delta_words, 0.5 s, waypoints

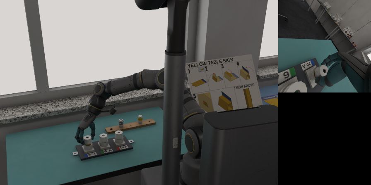R -224 730 1171, 1 100 1, -72 1 -69, 36, tips 12 15 105, 20 64 105, 5 64 105. Base. Camera 792, 0 40 92, 100 1 0

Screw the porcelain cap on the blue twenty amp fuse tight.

R right 2 down 2 away 1 tipnear 1 ccw 28 close 10t500504500i500493500m500493500 B500500500
